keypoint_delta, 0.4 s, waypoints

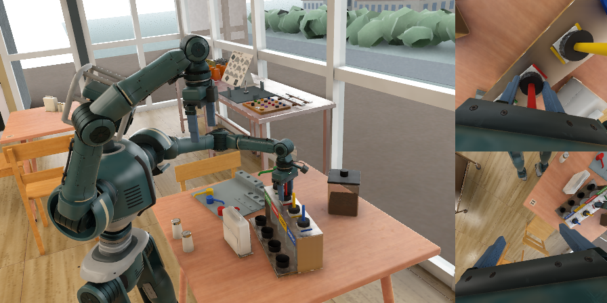R -91 337 976, 0 100 0, 30 0 95, 110. L 170 798 1411, 0 100 0, -72 0 -69, 45. Base. Camera 1804, -3 38 92, 100 8 0

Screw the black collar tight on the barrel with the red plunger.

R500500500 L500500500496500512504500487 B500500500
